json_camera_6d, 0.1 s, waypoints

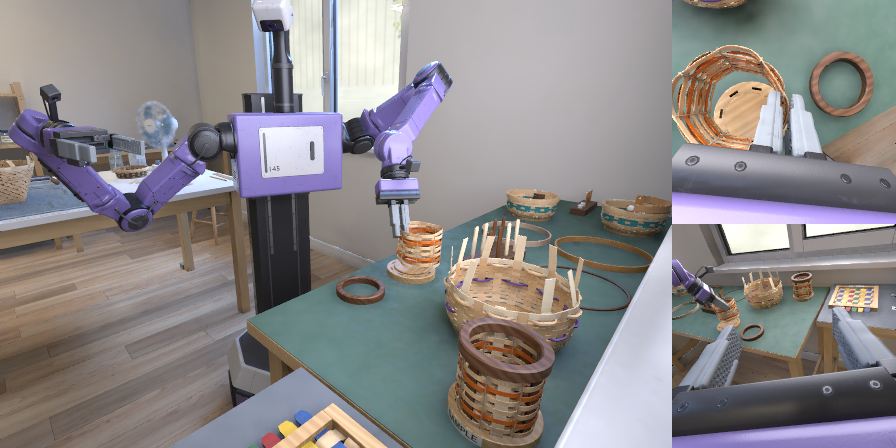R -416 -139 684, 93 23 -29, -35 29 -89, 94. L 150 19 840, 6 98 -21, -99 4 -10, 10. Base. Camera 400, 0 -95 -31
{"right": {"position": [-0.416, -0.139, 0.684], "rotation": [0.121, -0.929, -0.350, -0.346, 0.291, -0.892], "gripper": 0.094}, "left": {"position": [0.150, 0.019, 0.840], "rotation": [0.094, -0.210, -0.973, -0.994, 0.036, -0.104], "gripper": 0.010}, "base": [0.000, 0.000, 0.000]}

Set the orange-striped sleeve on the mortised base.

{"right": {"position": [-0.417, -0.139, 0.684], "rotation": [0.121, -0.929, -0.350, -0.346, 0.291, -0.892], "gripper": 0.094}, "left": {"position": [0.138, 0.031, 0.864], "rotation": [0.087, -0.217, -0.972, -0.995, 0.030, -0.096], "gripper": 0.007}, "base": [0.000, 0.000, 0.000]}
